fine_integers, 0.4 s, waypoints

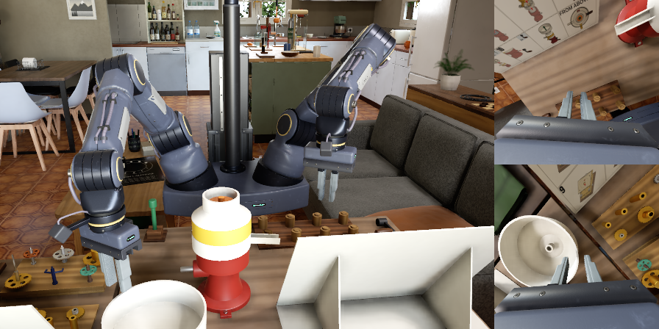R 616 -280 130, 4 5 -100, -63 -78 -7, 30. L 442 178 203, 0 0 -100, -50 -86 0, 14. Base. Camera 1280 -121 614, -93 12 -36, 13 99 0
61563,-27968,12963,-29034,10254,-362,2970,44175,17837,20251,-30307,8175,76,1392,0,0,0

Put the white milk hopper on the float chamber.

61536,-27848,8430,-29032,10241,-361,2970,44193,17835,20244,-30310,8175,80,1392,15,8,1
